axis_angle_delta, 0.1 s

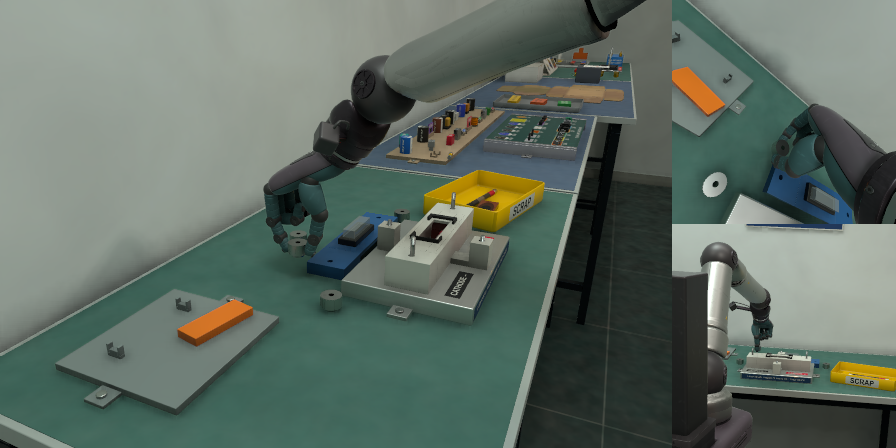R 721 100 51, 0 0 -100, 97 23 0, 11, tips 15 26 124, 16 60 125, 7 44 70, -10 40 62, -21 39 56. Camera 269 613 346, 56 -75 -36, -80 -60 0

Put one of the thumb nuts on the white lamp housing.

position: -4.4 -3.1 3.4; rotation: 0.02 0.02 1.00 8.9; gripper: 0.0; thumb: 0.1 1.6 -0.4; index: 0.2 -1.5 -0.5; middle: 0.0 0.0 -0.3; ring: 0.0 0.0 -0.3; little: 0.0 0.0 -0.1
